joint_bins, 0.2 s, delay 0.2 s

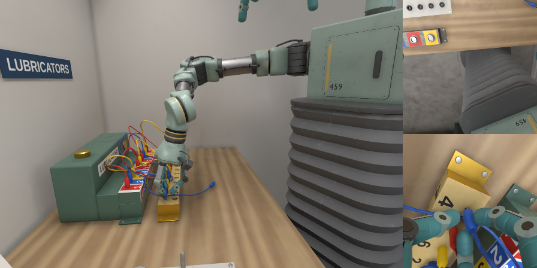R joints 87 41 -110 100 92 -81 114, 539 -256 75, 20 -11 -97, 88 -41 23, 17, tips 0 -21 147, 16 4 146, -13 1 142. L joints 130 8 -85 85 -98 129 -54, 382 -22 519, 0 0 -100, 0 -100 0, 142, tips 0 82 147, 71 -41 147, -71 -41 147. Torso joints 474. Base. Camera 736 344 384, -46 -86 -23, -88 48 -3

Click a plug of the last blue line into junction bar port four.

128 129 129 126 131 128 125 40 128 128 128 128 130 128 126 132 130 128 128 128 129 128 128 129 255 128 128 128 128 128 128 128 128 128 128 128 128 128
